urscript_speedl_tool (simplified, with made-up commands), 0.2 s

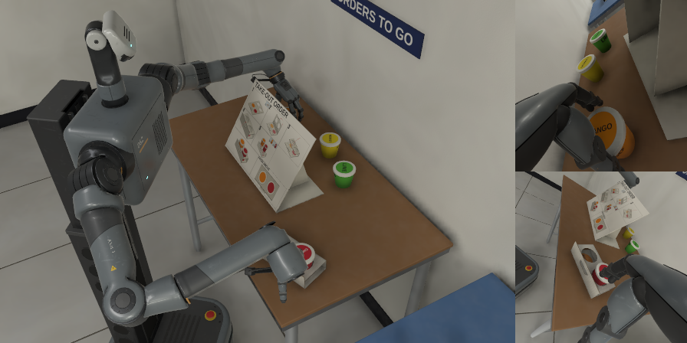R 23 1105 819, 0 100 0, 12 0 99, 96, tips 17 -13 122, 29 105 124, 6 107 125, -13 40 66. L 63 1218 1710, 1 100 0, -73 1 69, 96, tips 17 12 122, 29 -104 124, 6 -107 124, -13 -40 67. Base. Camera 1287, -3 67 75, 100 4 0

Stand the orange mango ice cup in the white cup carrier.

right: speedl(in_tool([0.000, 0.000, 0.000, 0.00, 0.00, 0.00]), a=5)
right: rq_move(0)
right: set_thumb([0.000, 0.000, 0.000])
right: set_index([0.000, 0.000, 0.000])
right: set_middle([0.000, 0.000, 0.000])
right: set_ring([0.000, 0.000, 0.000])
left: speedl(in_tool([0.000, 0.000, 0.000, 0.00, 0.00, 0.00]), a=5)
left: rq_move(33)
left: set_thumb([0.000, -0.028, 0.005])
left: set_index([0.000, 0.017, 0.003])
left: set_middle([0.000, 0.018, 0.000])
left: set_ring([0.000, 0.000, 0.000])
set_base([0.000, 0.000, 0.00])
